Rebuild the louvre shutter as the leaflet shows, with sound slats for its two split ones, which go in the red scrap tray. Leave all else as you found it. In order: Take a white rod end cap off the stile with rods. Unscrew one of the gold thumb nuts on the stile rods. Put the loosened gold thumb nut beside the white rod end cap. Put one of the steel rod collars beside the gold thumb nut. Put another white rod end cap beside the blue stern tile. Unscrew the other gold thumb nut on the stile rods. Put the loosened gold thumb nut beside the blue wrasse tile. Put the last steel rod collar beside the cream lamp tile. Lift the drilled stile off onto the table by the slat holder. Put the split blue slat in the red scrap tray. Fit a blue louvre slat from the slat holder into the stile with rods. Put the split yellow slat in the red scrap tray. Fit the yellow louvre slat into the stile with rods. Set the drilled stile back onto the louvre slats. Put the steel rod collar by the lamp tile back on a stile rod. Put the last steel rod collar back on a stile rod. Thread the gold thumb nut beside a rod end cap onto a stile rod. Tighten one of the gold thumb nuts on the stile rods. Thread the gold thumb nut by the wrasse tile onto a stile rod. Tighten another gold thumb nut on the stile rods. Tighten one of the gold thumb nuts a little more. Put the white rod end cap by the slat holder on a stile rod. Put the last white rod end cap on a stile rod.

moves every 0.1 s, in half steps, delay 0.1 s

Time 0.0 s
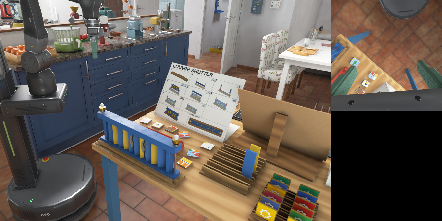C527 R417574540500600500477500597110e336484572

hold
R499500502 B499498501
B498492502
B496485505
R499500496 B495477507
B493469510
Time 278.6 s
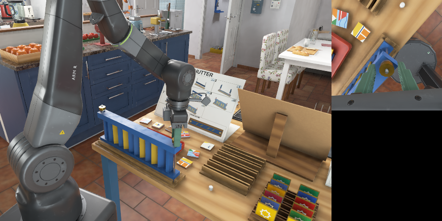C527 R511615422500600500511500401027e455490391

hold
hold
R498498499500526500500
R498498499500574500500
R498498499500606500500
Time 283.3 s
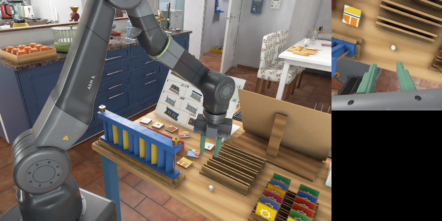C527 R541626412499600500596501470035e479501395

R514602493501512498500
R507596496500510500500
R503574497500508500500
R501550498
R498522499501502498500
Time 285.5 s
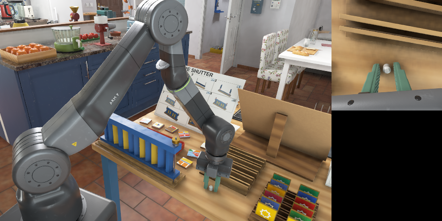C527 R543656411500600500593500462018e497518404

R498498499500500500494
hold
R499498498500500500495
hold
R498496499
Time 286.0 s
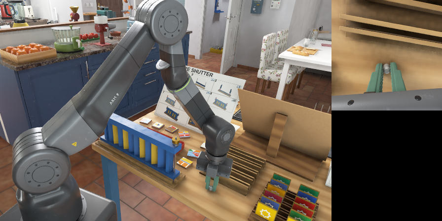C527 R543656411500600500593500462013e497518403

R498480499
R496458501
R492430500
R489410501
R482400505
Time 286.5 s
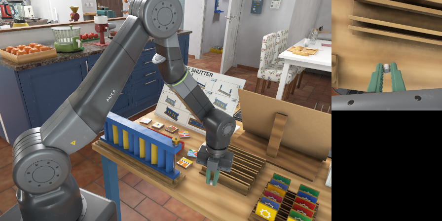C527 R542642411500600500593500462013e489509399

R473398509
R464398511
R457402513
R448408517
R438414521
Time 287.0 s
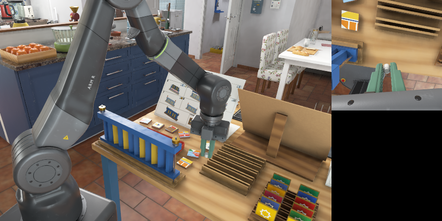C527 R534617414500600500593500462013e467494391

R432422523
R427434524
R430458522
R438484521
R459510514
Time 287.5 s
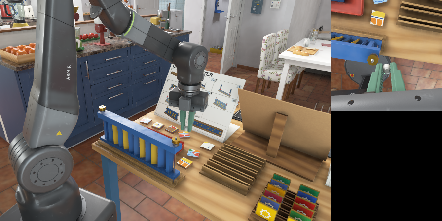C527 R514601421500600500593500462013e449487384

R477524508
R491518504
hold
hold
R498514499
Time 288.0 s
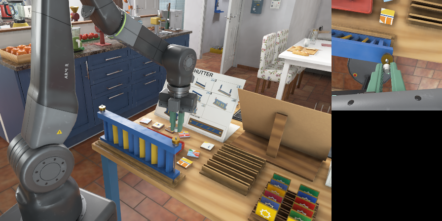C527 R511604422500600500593500462013e449488385

R498526499
R500528500
R501522498
R499518498
R498516499
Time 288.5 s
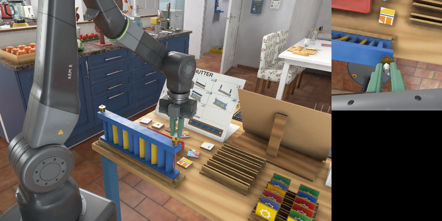C527 R511611422500600500593500462013e453489388

R498514499
R498514499
hold
hold
R498504499
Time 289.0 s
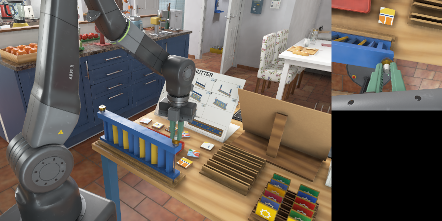C527 R511612422500600500593500462013e453489389

R498496499
R498494499
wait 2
R499498498
R499500498
hold
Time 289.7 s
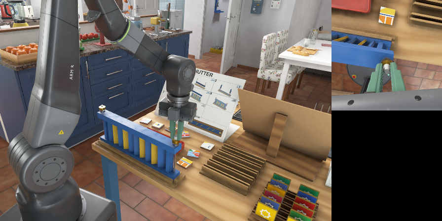C527 R511612422500600500593500462013e453489389

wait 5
R499500498500500500517
hold
hold
hold
hold
R498498499
R498488499
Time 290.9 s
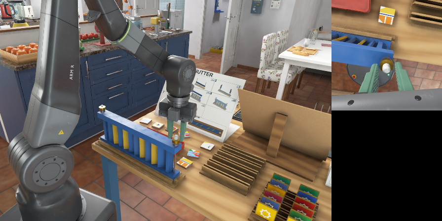C527 R511612421500600500593500462030e453489389

R498472499
R494464507500494500500
R488464520500486500500
R478474542500474500500
R468486564500462500500
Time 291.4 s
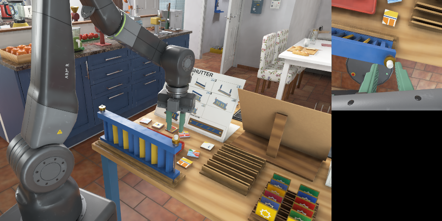C527 R509604426500600500596500473030e448488386

R460500578500450500500
R456510587500438500500
R453518591500428500500
R453522591502420501500
R455526589502416501500
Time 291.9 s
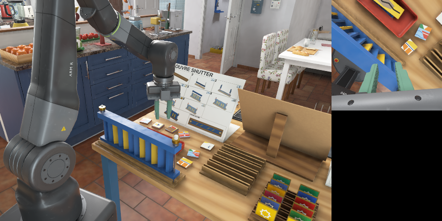C527 R497607450500600499594500534030e447491398

R455528589502412501500
R455530589500408500500
R455532589500408500500
R456536587501406502500
R456538586501406502500
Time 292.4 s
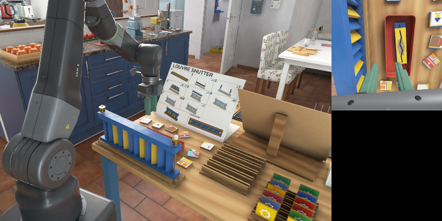C527 R485616475500600499534501594030e446498416

R457540584502406501500
R457542584502408501500
R457544582502412501500
R460548580502414501500
R461552576500420500500
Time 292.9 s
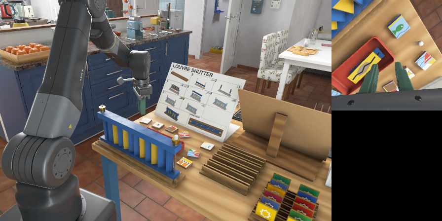C527 R473628499500600500450500587030e443510434

R461558574500426500500
R465564567502432501500
R472568557502442501500
R481562540502456501500
R487550524502470501500
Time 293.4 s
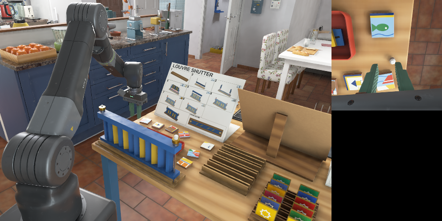C527 R465646516500600499410501544030e440526451

R493530511502484501500
hold
R501500498
R501498496500500500500
hold
hold
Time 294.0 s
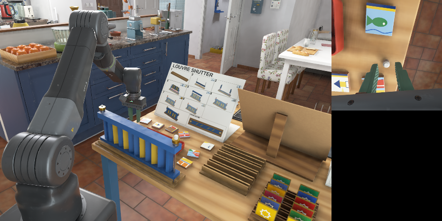C527 R464650517500600500407500538030e440529453

hold
hold
R502498499
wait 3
R501510498
R501522498
R501526498
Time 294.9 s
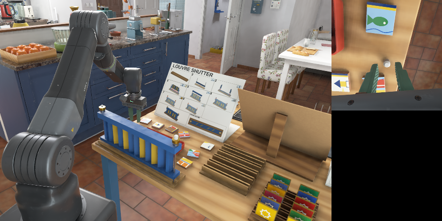C527 R464652517500600500407500538030e440531454

R499524498
R499512498
R501502498
hold
hold
R501498498500500500494
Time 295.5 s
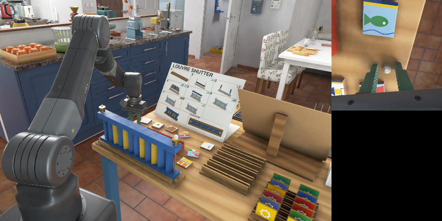C527 R464656517500600500407500538030e440533455

hold
hold
R499500498500500500494
hold
R501498498500500500494
hold
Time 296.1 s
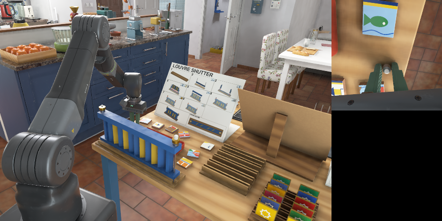C527 R464656517500600499407500538013e440533455

R501498498502500501495
hold
R501498498500500500500
R501494498
R501480498
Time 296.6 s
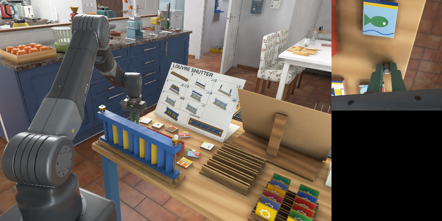C527 R464656517500600500407500538013e440533455

R499458498
R494432490
R486414482
R479408470
R472410457
